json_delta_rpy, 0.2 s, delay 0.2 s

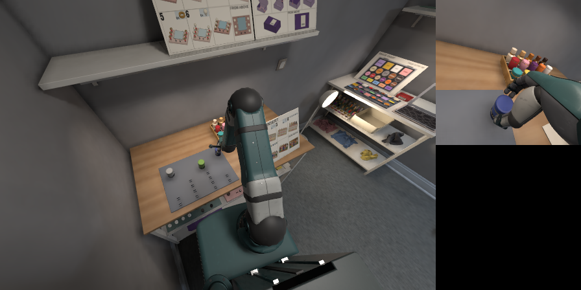R 585 -14 69, 13 26 -96, 90 -43 0, 52, tips 15 13 125, 24 80 126, 6 80 126. Base. Head -16 51. Camera 13 152 859, 60 -17 -78, -27 -96 0

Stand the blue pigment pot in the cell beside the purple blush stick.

{"arm": {"grip": 0.43, "thumb": {"thumb_x": 0.3, "thumb_y": 5.6, "thumb_z": 0.0}, "index": {"index_x": 0.0, "index_y": -6.1, "index_z": 0.0}, "middle": {"middle_x": 0.0, "middle_y": -5.9, "middle_z": 0.0}}}
